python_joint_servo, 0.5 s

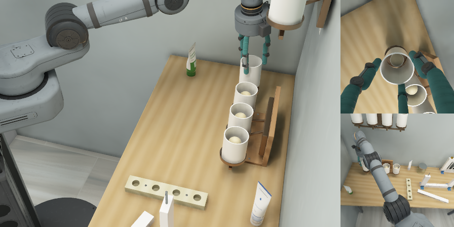R joints -13 19 71 26 -26 90 78, 768 -31 187, 14 -1 -99, 92 -36 13, 69. Torso joints 804. Camera 120 -940 1010, 26 67 -70, 93 -37 0
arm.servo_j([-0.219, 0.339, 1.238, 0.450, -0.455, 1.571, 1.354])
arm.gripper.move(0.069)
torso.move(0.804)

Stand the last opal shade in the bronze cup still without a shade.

arm.servo_j([-0.182, 0.309, 1.310, 0.422, -0.417, 1.530, 1.359])
arm.gripper.move(0.066)
